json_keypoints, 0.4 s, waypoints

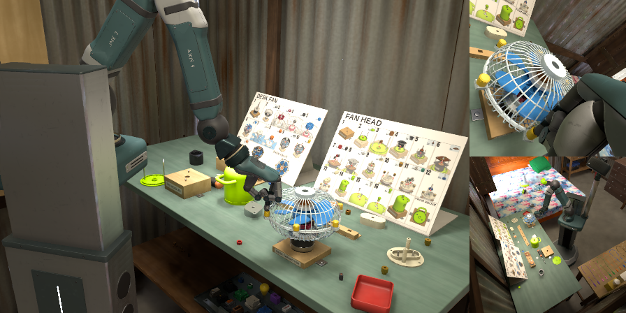R 100 -430 146, 0 -7 -100, 6 -100 7, 0, tips 21 44 80, 17 47 124, 6 44 75. Base. Camera -836 -598 615, 91 24 -33, 26 -97 0
{"arm": {"points": [99.8, -421.1, 265.5, 99.5, -420.0, 145.1, 100.7, -439.9, 146.6], "thumb": [21.3, 44.2, 80.1], "index": [17.3, 47.0, 124.3], "middle": [5.8, 44.1, 74.9]}, "base": [0.0, 0.0, 0.000]}

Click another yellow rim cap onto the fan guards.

{"arm": {"points": [98.0, -418.3, 255.3, 97.8, -416.6, 134.9, 99.0, -436.5, 136.3], "thumb": [21.5, 44.2, 79.9], "index": [16.9, 47.5, 124.4], "middle": [5.8, 44.1, 74.8]}, "base": [0.1, 0.0, 0.000]}
